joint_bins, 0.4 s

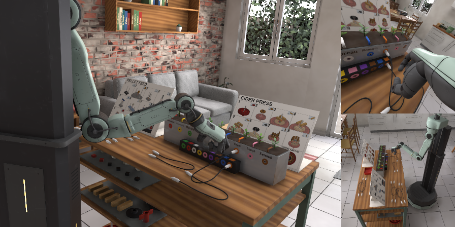R joints 68 8 104 -2 -74 26, 314 -517 961, 24 1 -97, 1 -100 0, 12, tips 22 35 129, 23 79 130, 8 52 89, -13 48 80. Torso joints 767. Base. Camera -909 -567 1468, 94 18 -28, 20 -98 5

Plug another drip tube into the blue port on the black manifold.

163 118 125 206 121 16 27 128 128 128 128 128 128 128 128 128 128 128 128 128 128 128 128
